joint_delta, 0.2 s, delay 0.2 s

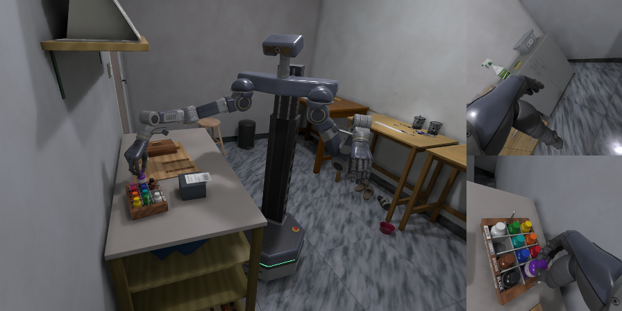R joints 46 78 -64 49 68 -64 -10, 677 -406 123, 0 0 -100, 100 10 0, 12, tips 15 32 124, 24 58 125, 6 60 126, -10 43 56, -22 42 51. L joints 99 37 -42 129 56 -99 -5, 341 419 172, 20 4 -98, -96 -17 -20, 96, tips 15 12 123, 21 -106 124, 4 -106 125, -13 -107 122, -28 -104 102. Torso joints 519. Base. Camera 1359 373 680, -81 -39 -44, -45 89 3

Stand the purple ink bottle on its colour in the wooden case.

R506488505501505511486488t501519493i499490497m500490496r500500500l500500500
